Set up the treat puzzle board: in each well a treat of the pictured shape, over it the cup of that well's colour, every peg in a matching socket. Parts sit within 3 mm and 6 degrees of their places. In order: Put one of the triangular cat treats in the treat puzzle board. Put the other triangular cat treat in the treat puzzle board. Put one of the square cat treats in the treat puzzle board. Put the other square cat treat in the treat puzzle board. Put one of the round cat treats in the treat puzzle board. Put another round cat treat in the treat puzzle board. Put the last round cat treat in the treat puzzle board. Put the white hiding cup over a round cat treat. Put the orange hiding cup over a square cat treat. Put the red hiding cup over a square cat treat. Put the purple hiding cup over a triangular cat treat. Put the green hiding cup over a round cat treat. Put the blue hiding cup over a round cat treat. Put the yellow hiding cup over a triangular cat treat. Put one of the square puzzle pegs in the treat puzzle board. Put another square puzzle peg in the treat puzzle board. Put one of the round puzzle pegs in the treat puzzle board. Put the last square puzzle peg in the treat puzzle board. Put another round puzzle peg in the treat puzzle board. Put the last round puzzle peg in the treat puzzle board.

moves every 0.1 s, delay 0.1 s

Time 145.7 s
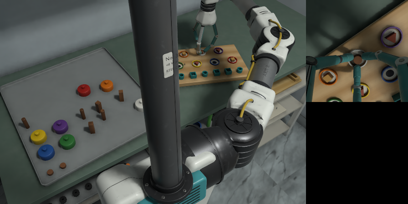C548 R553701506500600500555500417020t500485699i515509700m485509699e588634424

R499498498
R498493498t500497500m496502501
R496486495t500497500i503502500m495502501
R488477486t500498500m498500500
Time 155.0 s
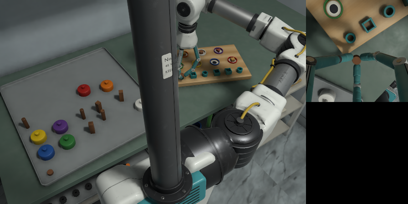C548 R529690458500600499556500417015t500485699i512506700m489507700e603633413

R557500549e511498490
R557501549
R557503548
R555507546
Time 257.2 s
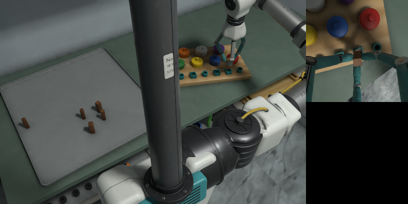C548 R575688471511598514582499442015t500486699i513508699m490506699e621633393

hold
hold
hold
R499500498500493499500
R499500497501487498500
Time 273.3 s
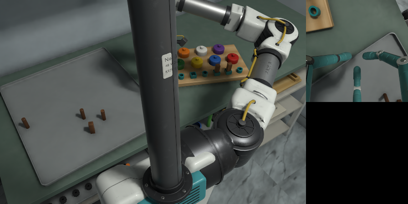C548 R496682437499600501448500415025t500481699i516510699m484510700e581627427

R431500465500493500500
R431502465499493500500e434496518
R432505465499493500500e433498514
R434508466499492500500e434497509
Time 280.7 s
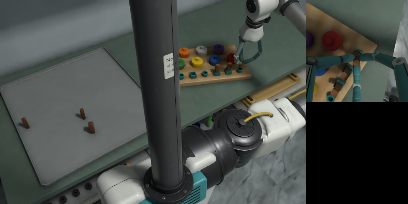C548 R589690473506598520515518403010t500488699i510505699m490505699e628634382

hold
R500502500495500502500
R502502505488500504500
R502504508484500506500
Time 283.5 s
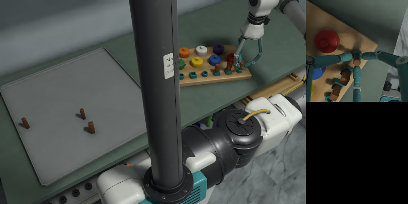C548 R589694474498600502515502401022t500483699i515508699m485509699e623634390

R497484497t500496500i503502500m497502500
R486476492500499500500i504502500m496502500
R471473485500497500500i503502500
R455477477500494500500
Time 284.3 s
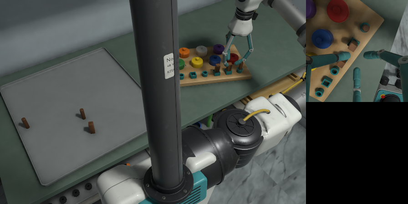C548 R570685465499600502525502403030t500479699i519511699m481511699e621633394

R432499464499490500500
R432499464499489501500e485496522
R432499464499489501500e480494524
R432498464500489500500
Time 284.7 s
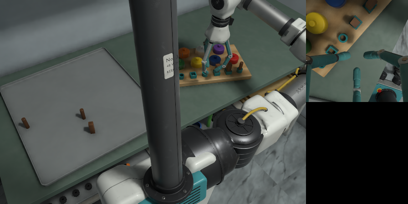C548 R551685455499600501534501406030t500479699i519511699m481511699e617632398

R432498463500490500500
R432499463500490500500
R432499464499490500500
R432499464499489500500e458494535
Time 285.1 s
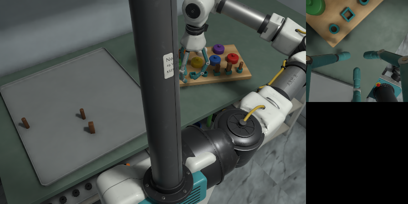C548 R526685443500600501546501411030t500479699i519511699m481511699e605630411

R431499464499489500500e453492535
R432499464500489500500
R432499464500490500500
R432498464500490501500
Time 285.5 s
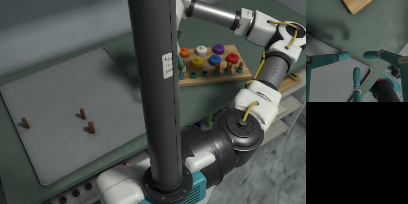C548 R507685434500600501555501417030t500479699i519511699m481511699e593628421

R432499464499490501500
R432499464499489501500e434493523
R432499463499489500500
R432499464500490500500
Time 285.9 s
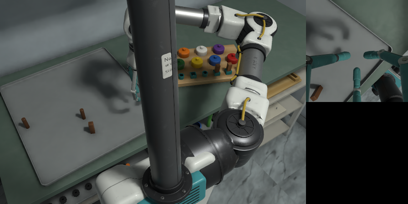C548 R482685421500600500566500424030t500479699i519511699m481511699e566625432

R432500464500490500500
R432503464500490501500
R434505465500490501500
R441508468500490501500
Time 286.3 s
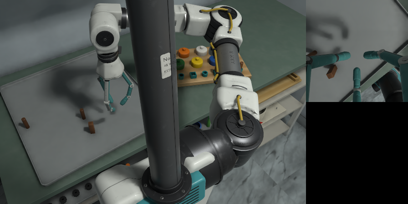C548 R460686410500600500574500432030t500479699i519511699m481511699e541624435

R451510473500491500500
R466512481
R480512488500496501500
R491508494
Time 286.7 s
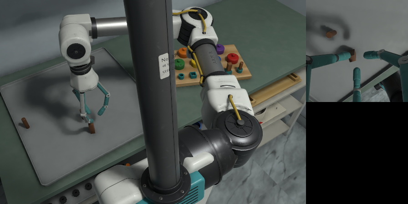C548 R445689403501600500579499439030t500479699i519511699m481511699e526625434

hold
R499501498
hold
hold
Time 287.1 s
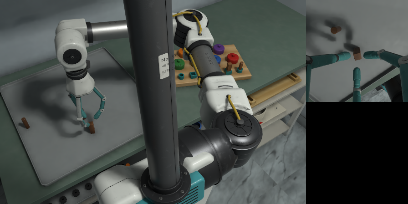C548 R444691402500600500580500440030t500479699i519511699m481511699e526626434

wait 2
R500505499
R500511499e502504501
R500517499
R499518499
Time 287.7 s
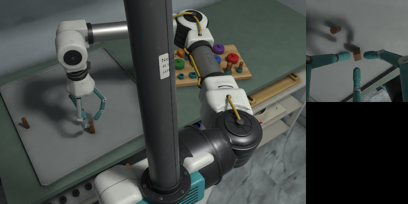C548 R444693402500600500580500440030t500479699i519511699m481511699e526627434

R499515499
R500511499t500502500i498499500m502499500
R500507499t500504500i496498500m504498500
hold
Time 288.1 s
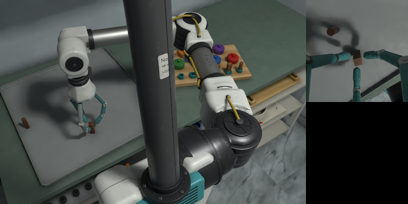C548 R444698402500600500580500440028t500480699i518510699m482510699e526629435

Rt500504500i496498500m504498500
Rt500504500i496498500m504498500
Ri496498500m504498500
Rt500504500i496498500m504498500
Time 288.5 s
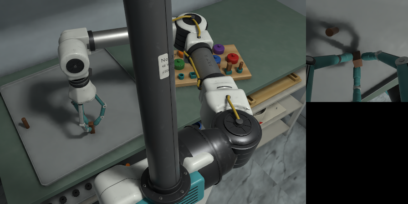C548 R444699402500600500580500440017t500485699i513508699m487508699e526630435

Rt500501500i498498499m502499499
Rt500502499i496497498m504498498
hold
Rt500503499i496498499
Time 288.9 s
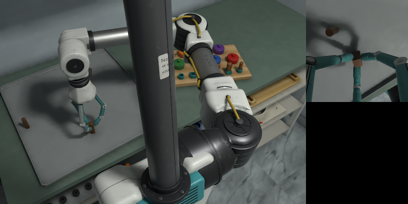C548 R444699402500600500580500440016t500485699i512507699m488507699e526630435

Ri497499499m503498499
R500500499
hold
hold
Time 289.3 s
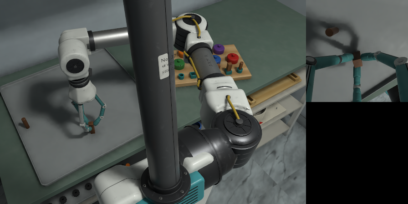C548 R444699402500600500580500440016t500485699i512507699m487507699e526630435

R500494499
R502486500
R510475506501500499500
R520466512
R533464522502500499500
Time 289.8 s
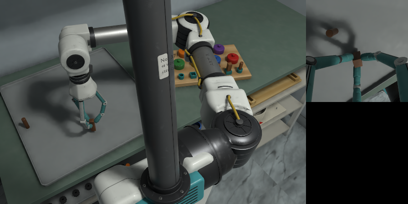C548 R445694403500600500580500440016t500485699i512507699m487507699e527628435

R543468529502500498500
R551475534502500498500
R554482536502500498500
R557488537503500498500e562497495
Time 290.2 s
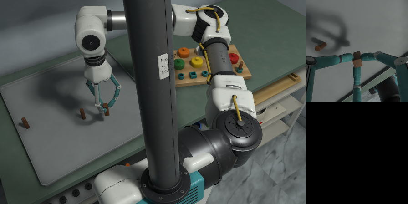C548 R461684414501600502580500440016t500485699i512507699m487507699e545623435

R558493538503500498500e562499492
R558496538503500497500e561502490
R558498538503501497500e559503487
R557499538
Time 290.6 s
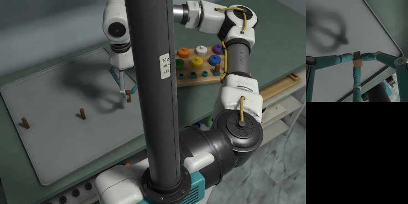C548 R480683427503600505580500440016t500485699i512507699m487507699e565623432

R558498538503501498500
R558499538503500498500i497497499m502497499
R558499539503500498500
R558499539503500497500
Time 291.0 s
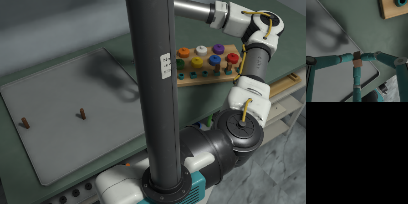C548 R497683438505600508580501440016t500485699i512507699m487507699e579624428

R558499538503501497500
R558500538503501497500
R557501538503501498500e539504475
R557503538503500498500
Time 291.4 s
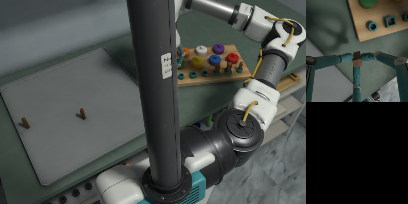C548 R516683451507599510579500439016t500485699i512507699m487507699e593627420

R555505536503500498500
R548508531503500498500
R540511526m503499499
R526512517502500498500
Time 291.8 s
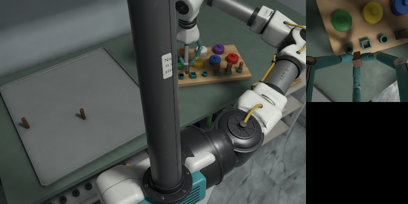C548 R535686464509599513579500439016t500485699i512507699m487507699e604629412

R515511509
R506508503502500499500
hold
hold
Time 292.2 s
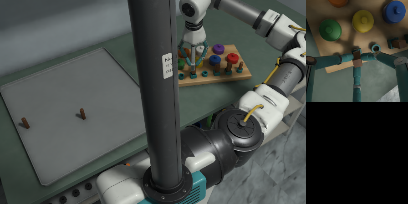C548 R539689467510598514579501439016t500485699i512507699m487507699e606630410

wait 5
R499498499
hold
Ri497498499m502497500
R499498498
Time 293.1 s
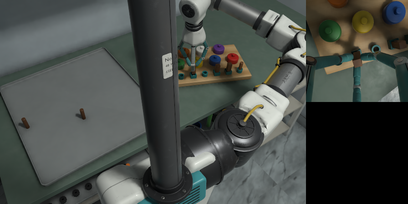C548 R539689467510598515579501439016t500485699i512507699m487507699e606630410

hold
hold
R500498498500500501500
R501499498
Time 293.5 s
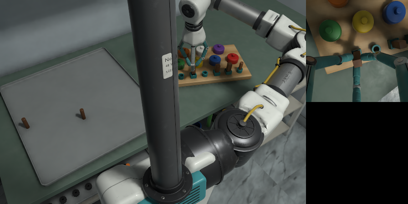C548 R538689467510598515579501439016t500485699i512507699m487507700e606630410

R501500498
R500502497
R499502497
R499502496499500501500
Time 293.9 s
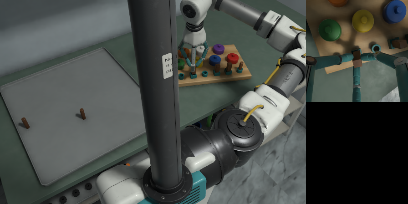C548 R539690467510598515579501439016t500485699i512507699m487507700e607630410

R501502500495500504500m503498499
R503503503491500507500
R505504506489501508500
R505506506490500508500
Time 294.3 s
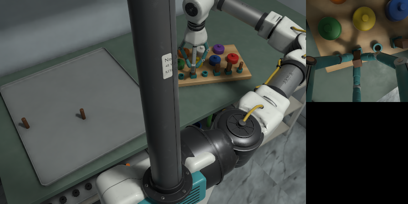C548 R539691467505599509579501439016t500485699i512507699m487507700e607631409

R503506504493500506500
R502506502
hold
hold
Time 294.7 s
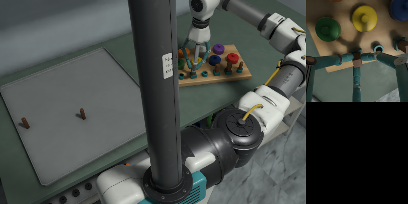C548 R540694468499600501579501439016t500485699i512507699m487507700e608632409

hold
hold
R499499498i498498499m503499499
R499500498t500501500i499499500m501500500
Rt500499500i501500500m499500500
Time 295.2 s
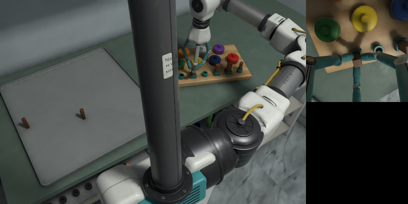C548 R540694468499600501579502439016t500485699i512507699m487507700e608632409

Rt500498500i501501500m498500500
Rt500498500i502501500m498501500
Rt500497500i502502500m497501500
Rt500497500i504502500m496503500
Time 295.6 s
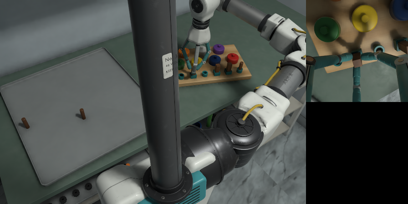C548 R540694468499600501579502439020t500483699i514508699m485508700e608632409

Rm497502500
R500497499i502501500
R500491499t500499500
R499483499
